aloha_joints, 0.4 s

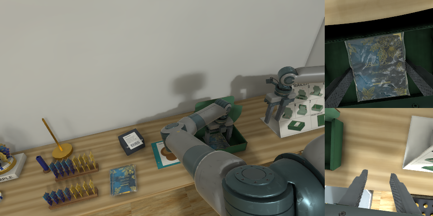R joints 85 49 -97 108 82 -80 60, 577 -272 942, 1 0 -100, -1 -100 0, 50. L joints 62 11 -82 76 63 -85 63, 626 1 798, -1 0 -100, -1 -100 0, 115. Torso joints 782. Base. Camera -53 408 1645, 79 -12 -60, -22 -97 -8
[1.088, 0.194, -1.439, 1.321, 1.107, -1.482, 1.108, 0.90, 1.477, 0.851, -1.699, 1.879, 1.440, -1.398, 1.051, 0.39, 0.782, 0.000, 0.000, 0.000]

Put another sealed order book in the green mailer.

[1.112, 0.202, -1.425, 1.361, 1.125, -1.521, 1.129, 1.00, 1.477, 0.850, -1.699, 1.879, 1.440, -1.398, 1.052, 0.39, 0.783, 0.000, 0.000, 0.000]
